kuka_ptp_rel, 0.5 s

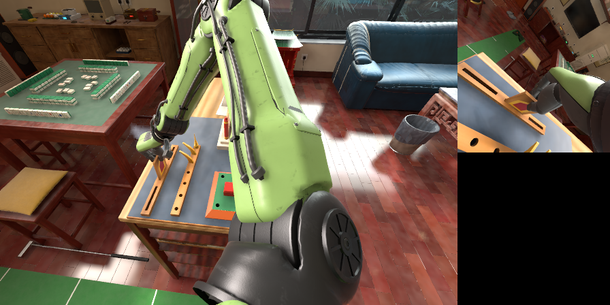R joints -48 134 109 -15 108, 516 -362 107, 10 -23 -97, 93 38 1, 3, tips 15 36 125, 25 54 127, 6 55 125, -10 40 62. Torso joints 693. Base. Head -62 46. Camera 72 -71 612, 34 -61 -72, -88 -48 -1

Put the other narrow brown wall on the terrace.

PTP_REL {A1 0.17, A2 -0.17, A3 0.03, A4 0.08, A5 -0.16}
GRIP(0.0)
SET_ring({ring_x 0.0, ring_y 1.0, ring_z -0.5})
SET_torso({t1 38.9})
